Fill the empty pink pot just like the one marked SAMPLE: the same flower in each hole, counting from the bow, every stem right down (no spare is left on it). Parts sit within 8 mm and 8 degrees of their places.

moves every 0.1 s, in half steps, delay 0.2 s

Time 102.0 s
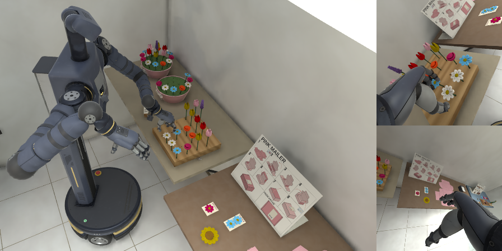C545 R462706420500600500600500500096t515488623i521606624m504606625r487607622l472604602e376705399 L490806544499600500400499500041t515492624i515415626m507457574r490460566l478460559e443769621

L498506501
hold
L500500500
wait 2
L501514502t500496500i500503500
L500526500t500495500i500504500
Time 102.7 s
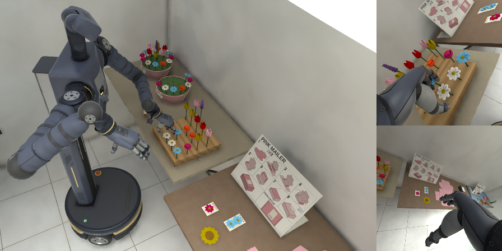C545 R462706421500600500600500500096t515488623i521606624m504606625r487607622l472604602e376705399 L490808544500600500400500500041t515492624i515415626m507457574r490460566l478460559e442770621

L500520500i500504500
Lt500496500i500504500
Lt500497500i500505500
Lt500497500i500505500
Lt500496500i500505500
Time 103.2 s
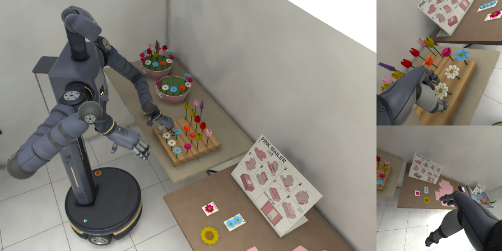C545 R462706420500600500600500500096t515488623i521606624m504606625r487607622l472604602e376705399 L490812544500600500400500500032t515485624i516421626m507457574r490460566l478460559e441771621

Lt500496500i500506500
Lt500501500i500501500
Lt500496499i500504499m500500499
Lt501491499i501508498m500500497r500500498l501500498
Lt501488498i501511498r500500497
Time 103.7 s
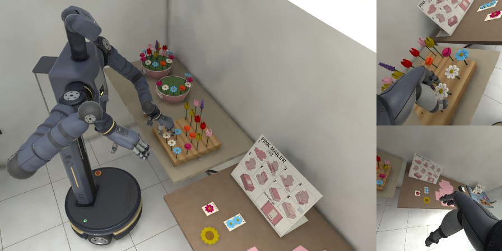C545 R462706421500600500600500500096t515488623i521606624m504606625r487607622l472604602e376705399 L490812544500600500400500500028t515484624i515426626m507457574r490460566l478460559e441771621

L501496502m500500497r500500497l501500497
L501482502t501488498i501511498m500500497r500500497
L500464500i501512498m500500497r500500497l500500498e513488501
L500452500m500500497r500500497l500500498e519486499
L499448503e519488499
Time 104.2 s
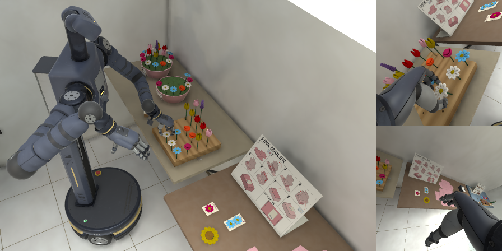C545 R462706421500600500600500500096t515488623i521606624m504606625r487607622l472604602e376705399 L490808544500600500400500500026t515482624i516426625m507457569r490460562l479460556e442770621

L500440511m500500497r500500497l500499498e517484504
L506430526500498500500e517478515
L509430550499494503500t500488499m500500497r500499498l500499498e511474534
L511434573497492503500e501470553
L515442589495490504500e487466567
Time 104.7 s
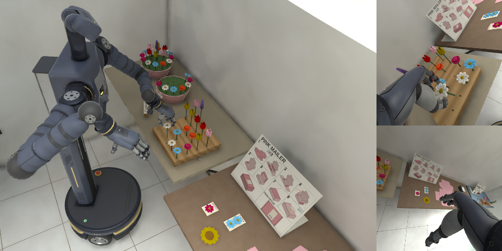C545 R462706420500600500600500500096t515488623i521606624m504606625r487607622l472604602e376705399 L491791550499600499400499498026t515482624i515427625m507457565r491460558l479459553e446764625

L516450597495490504500m500499499r499499499l500499499e477462573
L515460601498490505500e471458575
L516466603498490505500e463456576
L516472603495490504500t501488498m500499499r500498499e454454576
L516476603495490504500e449450573
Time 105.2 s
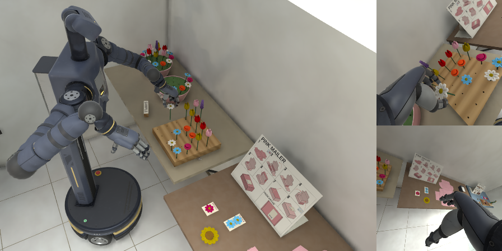C545 R462706421500600500600500500096t515488623i521606624m504606625r487607622l472604602e376705399 L495778576496600495401495489026t515482625i515427625m507456563r490459557l478458551e439754646

L515478606497490503500
L516480608497490503500
L518484607497488503500
L518486607497488503500
L516490608497490503500
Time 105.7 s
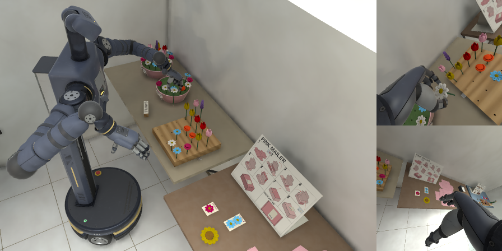C545 R462706421500600500600500500096t515488623i521606624m504606625r487607622l472604602e376705399 L499772606493599491403491479027t515482625i515427625m507455562r490457556l478458551e424739663

L516492608495490504500
L516492608495490504500
L516494609497490503500
L516496609497490503500
L516498608497490503500
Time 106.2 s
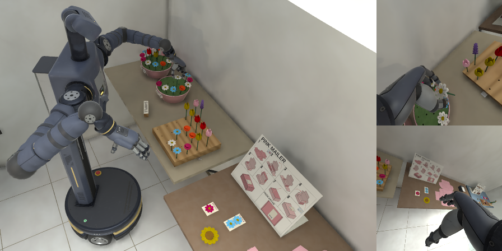C545 R462706421500600500600500500096t515488623i521606624m504606625r487607622l472604602e376705399 L503770636490598486406486470027t515482625i515427625m507455562r490457556l478458551e412725671

L516500608497490503500
L516504608497490503500
L516506608497488503500
L516510608497488503500
L516512608497490503500
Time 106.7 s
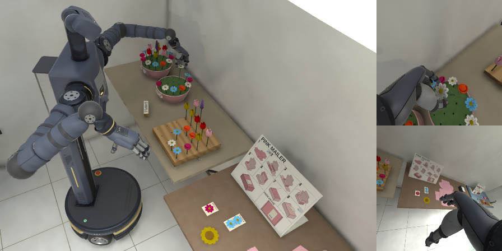C545 R462706421500600500600500500096t515488623i521606624m504606625r487607622l472604602e376705399 L507770666488597481410481461027t515482625i515427625m507455562r490457556l478458551e410721672

L515516606497490503500
L514526604499490503500
L512536598499490503500
L506550571499494503500
L501560540
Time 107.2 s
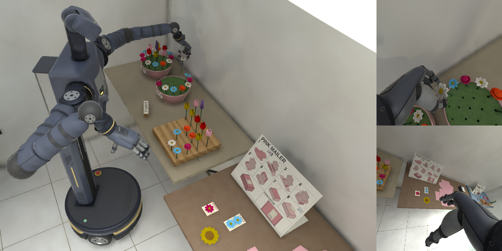C545 R462706421500600500600500500096t515488623i521606624m504606625r487607622l472604602e376705399 L511776695487596475414477454027t515482625i515427625m507455562r490457556l478458551e421729668

L497552514
L495538498
L498520494
hold
L500500500
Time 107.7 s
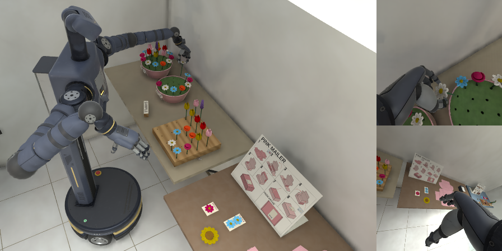C545 R462706421500600500600500500096t515488623i521606624m504606625r487607622l472604602e376705399 L510788700487596475415476453027t515482625i515427625m507455562r490457556l478458551e424733666

hold
hold
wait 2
L499512498496500501500
L499522496495500504500
L498522494
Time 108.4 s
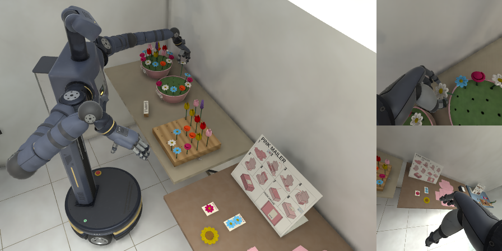C545 R462706421500600500600500500096t515488623i521606624m504606625r487607622l472604602e376705399 L510788700487596475415476453027t515482625i515427625m507455562r490457556l478458551e425733665

L499516496
L499512496
L499510496
L499512496
L499514496
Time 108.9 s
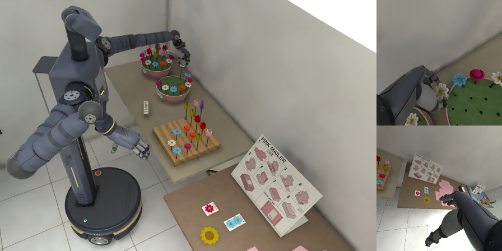C545 R462706421500600500600500500096t515488623i521606624m504606625r487607622l472604602e376705399 L510793699485595474415474454027t515482625i515427625m507455562r490457556l478458551e425735664

L496520495e494500502
L495526493
L495528493
L495528491
L498524494
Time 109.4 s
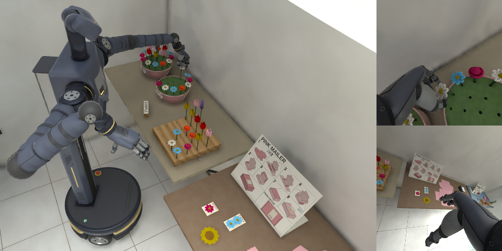C545 R462706421500600500600500500096t515488623i521606624m504606625r487607622l472604602e376705399 L509799697485595474415474454027t515482625i515427625m507455562r490457556l478458551e424737664

L498518494
L497510497
hold
hold
hold
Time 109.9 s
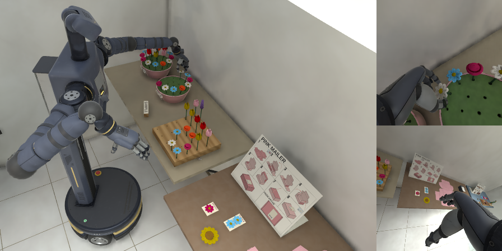C545 R462706421500600500600500500096t515488623i521606624m504606625r487607622l472604602e376705399 L508803696485595474415474454027t515482625i515427625m507455562r490457556l478458551e423738664

Lt501491499i501509499
Lt500497500i500503500
Lt500501500i500499500
Lt500502500i500498500
Lt500503500i500497500
Lt500504500i500496500
Lt500506500i500493500m500501505r500501502l501502502
Lm500502507r500502506l500501503
Lm500501508r500501504l500502506
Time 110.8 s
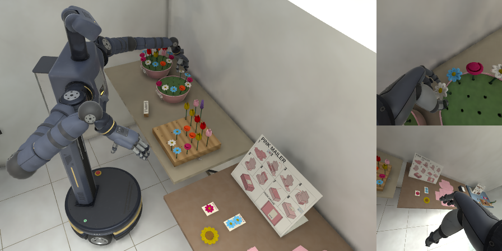C545 R462706421500600500600500500096t515488623i521606624m504606625r487607622l472604602e376705399 L508804696485595474415474454034t515486625i515421626m507455562r490457556l478458551e423738664

Lt500501500m500500506r500501503
Lm500500504r500500502l500500503
L503496501m500500503l501500502
L503492501t500499500r500500502
L501480504r500500502
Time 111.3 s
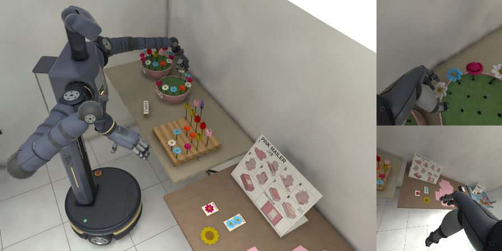C545 R462706421500600500600500500096t515488623i521606624m504606625r487607622l472604602e376705399 L508804696485595474415474454039t515490625i515417626m507457573r490459562l478460558e424738664

L501468502r500500502l500500501
L493460475500498500500r500500502
L482460443502494499500
L475462418504490499500r500501501
L475468400504488499500
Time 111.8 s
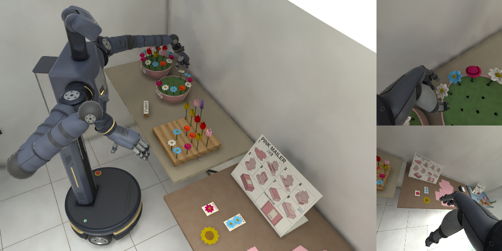C545 R462706421500600500600500500096t515488623i521606624m504606625r487607622l472604602e376705399 L507796692486596474416475452038t515490625i515417626m507456574r490459565l479461559e417733668

L475474392504488499500
L479478390506488500500
L484480392506486500500
L489480393504486500500
L491482392504486500500
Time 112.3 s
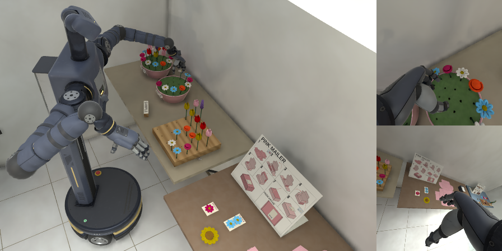C545 R462706420500600500600500500096t515488623i521606624m504606625r487607622l472604602e376705399 L501788665490597479422479442038t515490625i515417626m507456574r490460566l479461559e407724672

L493486391506486500500
L496488390506488500500e544556475
L503488390506488498500
L505490391506486500500
L507492390506486500500
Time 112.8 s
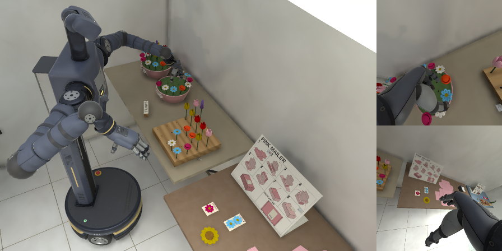C545 R462706421500600500600500500096t515488623i521606624m504606625r487607622l472604602e376705399 L500784635494598484430484430038t515490625i515417626m507456574r490460566l479461559e417738666

L512494391506488500500
L514496392506488500500
L517500399506488500500e580536418
L520504402506488500500e585494437
L524508401506488500500e597450450
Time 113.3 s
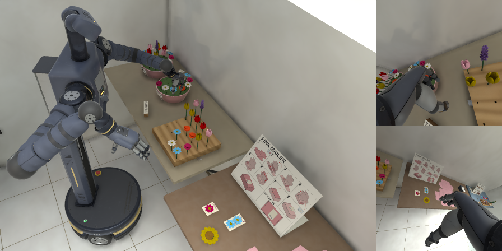C545 R462706421500600500600500500096t515488623i521606624m504606625r487607622l472604602e377705399 L503782604497599489439490421038t515490625i515417626m507456574r490460566l479461559e439754646

L528510401506488500500e600434442
L533518402506486500500e588450423
L535526403506486500500e571474406
L535540407506488500500e557482403
L537554417506488498500e548478402
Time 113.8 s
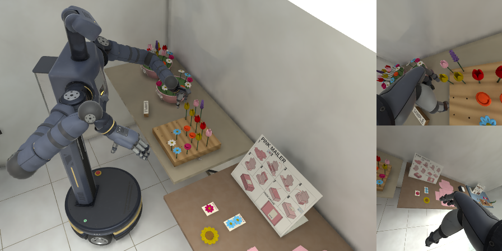C545 R462706421500600500600500500096t515488623i521606624m504606625r487607622l472604602e376705399 L511786577499600496450496414038t515490625i515417626m507456574r490460566l479461559e464742625

L531566441504490499500e528492423
L519572467502494499500e506516448
L508564488e494526472
L501548497e491522488
L498528501e493512498
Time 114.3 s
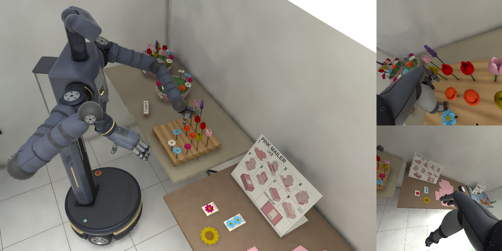C545 R462706420500600500600500500096t515488623i521606624m504606625r487607622l472604602e377705399 L519802561499600501458500409038t515490625i515417626m507456574r490460566l479461559e471742606

L498512501
hold
hold
hold
L500516500i500501500
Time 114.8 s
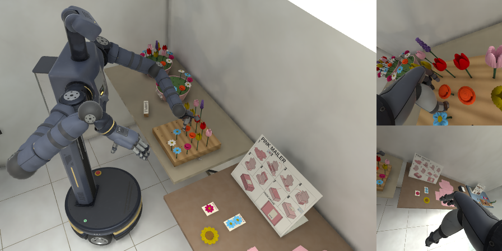C545 R462706420500600500600500500096t515488623i521606624m504606625r487607622l472604602e376705399 L519808560500600500458500409038t515490625i515417626m507456574r490460566l479461559e470744606

L502530499t500496500i500505500
L501522497
Lt500496500i500505500
L500502500t500496500i500505500
Li500505500
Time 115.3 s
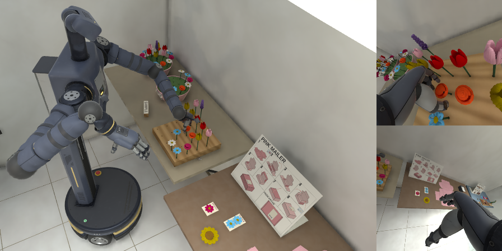C545 R462706420500600500600500500096t515488623i521606624m504606625r487607622l472604602e376705399 L520812560500600500458500409033t515486625i515421626m507456574r490460566l479461559e469746604

Lt500496500i500506500
Lt500496500i500506500
Lt500495500i500506500
Lt500495500i500501500
Lt500497499i500505499
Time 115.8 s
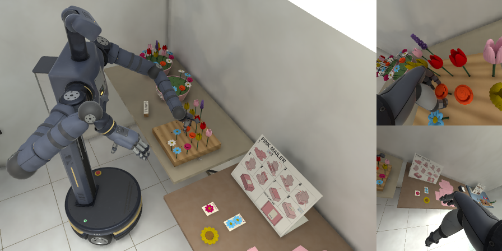C545 R462706421500600500600500500096t515488623i521606624m504606625r487607622l472604602e376705399 L520812560500600500458500409024t515481625i515428626m507456574r490460566l479461559e469746604

Lt501493499i501510498m500500498r500500498l500500499
L500496500t501489498i502514497m500500497r500500497l501500497
L500482500m500500497r500500497
L500464500t500488498i501514497m500500497r500500497l501499497
L498452501t501487498m500500497r500500497
L498448501m500500497r500500497l500500498
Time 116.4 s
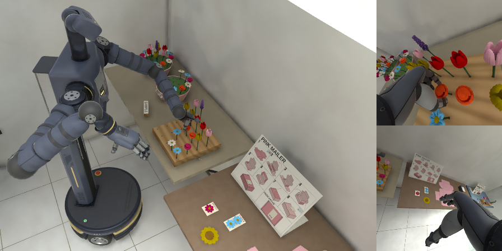C545 R462706421500600500600500500096t515488623i521606624m504606625r487607622l472604602e376705399 L520808560500600500458500409022t515480625i516430626m507456571r490460562l479460556e470744605

L494442507m500500497r500500497l500500498e510472520
L489436517498500501500e511456534
L478432538497504499500m500500497r500499498l500499498e510436558
L467432558496506500500e503420580
L457440572494506500500m500500497r500499498l500499498e491414593
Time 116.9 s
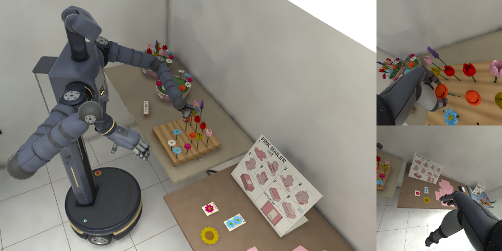C545 R462706420500600500600500500096t515488623i521606624m504606625r487607622l472604602e376704399 L517791564501600499456500410022t515480625i515430626m507456566r490460558l479460553e472734614

L454448582494506500500e473428598
L456458587494506502500e456452598
L460464592496506501500m500499499r499498499e442468600
L464470595496508500500e430472597
L465474597496508500500e420474593
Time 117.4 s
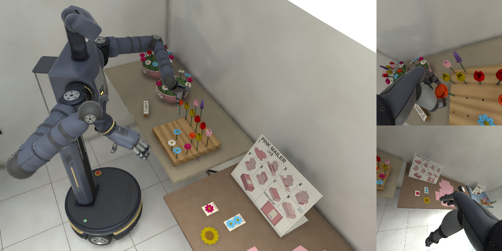C545 R462706420500600500600500500096t515488623i521606624m504606625r487607622l472604602e376704400 L505778587501600494451495413022t515480625i515430626m507456563r490459556l478459551e463717641

L465478599496506500500e411478586
L470480600494506500500e399482582
L472484599494506500500
L475486602496506500500
L479488602496506500500
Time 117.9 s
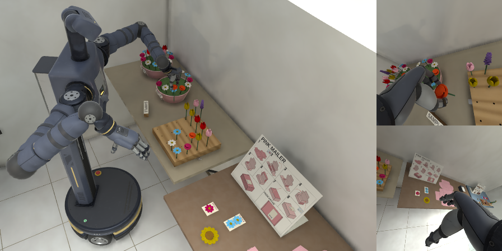C545 R462706421500600500600500500096t515488623i521606624m504606625r487607622l472604602e376705399 L496772614501599488445491417023t515480625i515430626m507455563r490457556l478458551e436711665

L482490603495506498500
L483494605495508498500
L484496605496508500500
L489496605496506500500
L493500605495506498500
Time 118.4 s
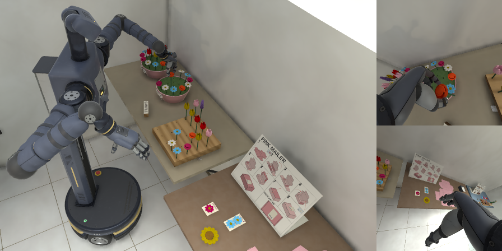C545 R462706421500600500600500500096t515488623i521606624m504606625r487607622l472604602e376705399 L491769643501599483439487421023t515480625i515430626m507455563r490457556l478458551e406708674

L495502605495506498500
L498504606495506498500t500487497
L500506605495506498500
L502510604496506500500
L506514605496506500500
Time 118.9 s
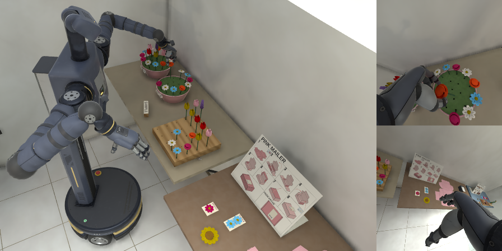C545 R462706421500600500600500500096t515488623i521606624m504606625r487607622l472604602e376705399 L489770672501597478435484426023t514480624i515430626m507455563r490457556l478458551e393706674

L512518603495508498500
L515526599495508498500
L516534592497506499500
L514548565
L511558534
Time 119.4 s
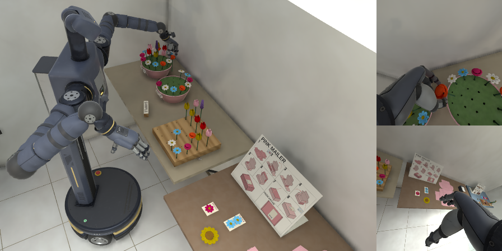C545 R462706421500600500600500500096t515488623i521606624m504606625r487607622l472604602e376705399 L492776700501596472430481432023t514480624i515430626m507455563r490457556l478458551e399707675

L506552510500500500500
L502536495
L499520492
hold
hold
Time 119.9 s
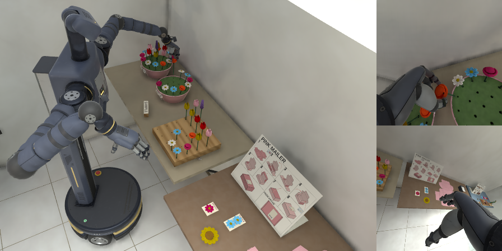C545 R462706421500600500600500500096t515488623i521606624m504606625r487607622l472604602e376705399 L494788704501596472429481432023t514480624i515430626m507455563r490457556l478458551e405710674

hold
hold
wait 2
L501510497499500496500
L500522496496500495500
L500522496
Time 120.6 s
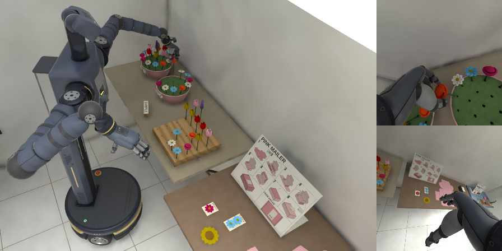C545 R462706421500600500600500500096t515488623i521606624m504606625r487607622l472604602e376705399 L494789704502596472429481432023t514480624i515430626m507455563r490457556l478458551e405710674

L501516497
L501512497
L499510496
L499512496
L500514496
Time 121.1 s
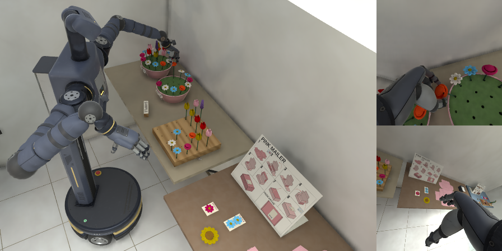C545 R462706421500600500600500500096t515488623i521606624m504606625r487607622l472604602e376705399 L494793703503596471429481432023t514480624i515430626m507455563r490457556l478458551e406711674

L502520493
L501528491
L499528492
L499526492
L499524492e511500500
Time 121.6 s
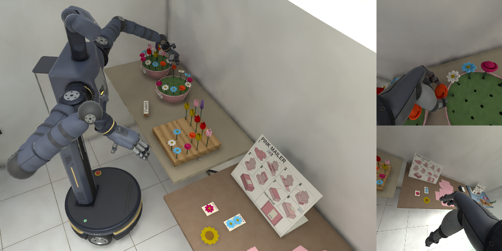C545 R462706421500600500600500500096t515488623i521606624m504606625r487607622l472604602e376705399 L494800701503596471429481432023t514480624i515430626m507455563r490457556l478458551e408712674

L500518494
L501508497
hold
hold
Lt501491499i501510498
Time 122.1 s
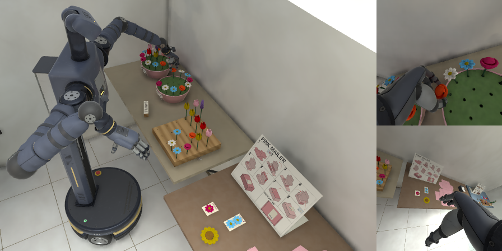C545 R462706421500600500600500500096t515488623i521606624m504606625r487607622l472604602e376705399 L494803699503596471429481432023t514480624i515430626m507455563r490457556l478458551e410713673

Lt500497500i500503500
Lt500501500i500499500
Lt500502500i500498500
Lt500503500i500497500
Lt500504500i500496500
Lt500511500i500487500m500501505r500500503l500501501
Lt501508500m500501506r500501504l501502505
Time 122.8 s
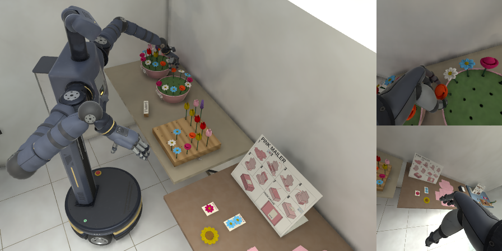C545 R462706421500600500600500500096t515488623i521606624m504606625r487607622l472604602e376705399 L494804699503596471429481432029t514484624i514426626m507455563r490457556l478458551e410713673

Lm500500507r500502507l500501504
Lm500500506r500501504l500501503
Li501500500m500500505r500499503l500500502
L500498500r500500502
L501492502r500500502l501500502
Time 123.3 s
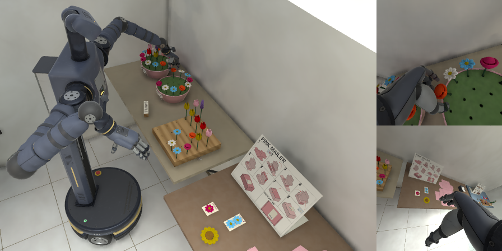C545 R462706421500600500600500500096t515488623i521606624m504606625r487607622l472604602e376705399 L494804699503596471429481432042t515492624i515415626m507456572r490459563l478460556e410713673

L500480506m499500501
L500468506r500500502l500500502
L506450493r500501501
L515440473r500501501
L523446442502504499500
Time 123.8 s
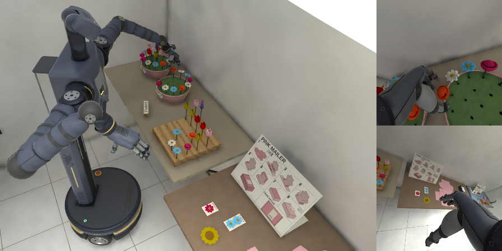C545 R462706421500600500600500500096t515488623i521606624m504606625r487607622l472604602e376705399 L495796700503596471429481432042t515492624i515415626m506456574r490459566l478460559e407711674

L527460415504510499500
L528472401506512498500
L527480397506512498500
L522486395504512500500
L519488394504510500500
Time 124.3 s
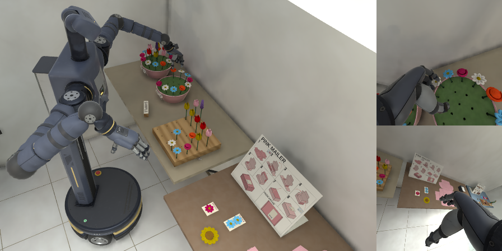C545 R462706421500600500600500500096t515488623i521606624m504606625r487607622l472604602e376705399 L502786677502597475424485437042t515492624i515415626m506456574r490460566l478460559e405709674

L517492393504510499500
L515494394504512499500
L512496392504512500500e541500495
L510498391506512500500
L508498394506512498500
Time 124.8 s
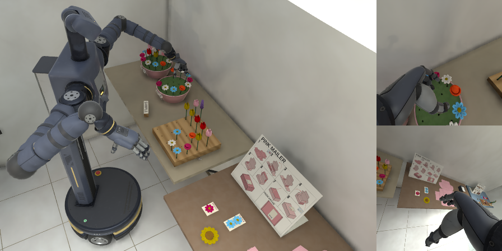C545 R462706421500600500600500500096t515488623i521606624m504606625r487607622l472604602e376705399 L506784648500598479417488445042t515492624i515415626m506456574r490460566l478460559e413710673

L504502393504512500500
L503502392504512500500
L503502392504510499500
L501504392506510498500e570510469
L500506393506512500500e572512464
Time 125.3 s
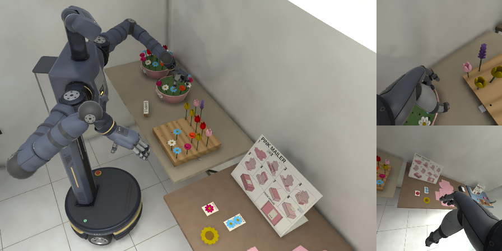C545 R462706421500600500600500500096t515488623i521606624m504606625r487607622l472604602e376705399 L508784618499599484412492454042t515492624i515415626m506456574r490460566l478460559e429714668

L498506394504512500500e572516458
L495508393504512499500e574514448
L493510393506512498500
L491510392506512500500
L489512393504510500500
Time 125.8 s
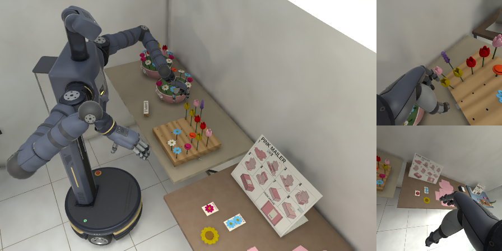C545 R462706421500600500600500500096t515488623i521606624m504606625r487607622l472604602e376704399 L507786588499599490407496464042t515492624i515415626m506456574r490460566l478460559e450718655

L490512395504510499500e564520422
L485516394506512498500e561518414
L483516395506512498500e554522411
L481522396506512500500e546524407
L480526398506512500500e538526404
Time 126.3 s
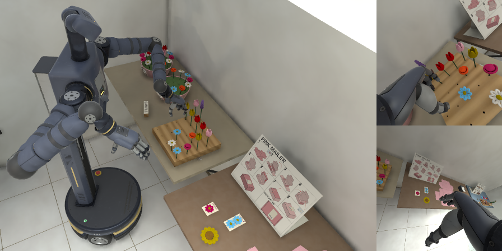C545 R462706421500600500600500500096t515488623i521606624m504606625r487607622l472604602e377705399 L504790558499600495404498473042t515492624i515415626m506456574r490460566l478460559e467724632

L479530401504510499500e527532404
L477538406504510499500e519532409
L481548428e508532426
L487556454
L494550479
